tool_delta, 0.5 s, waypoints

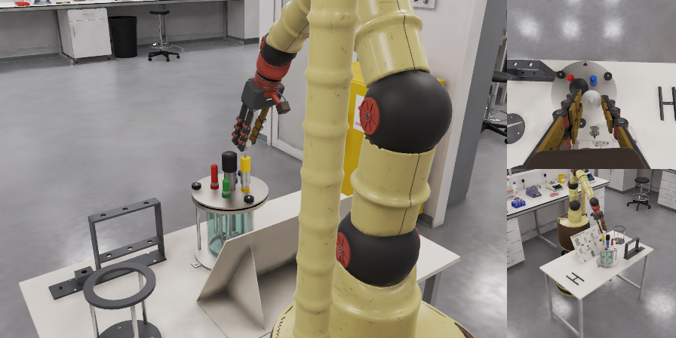R -15 444 1183, -27 91 31, 77 1 63, 34. Base. Camera 810, 0 41 91, 100 -1 0

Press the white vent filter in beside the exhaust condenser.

R495500505498501499466 B500500500
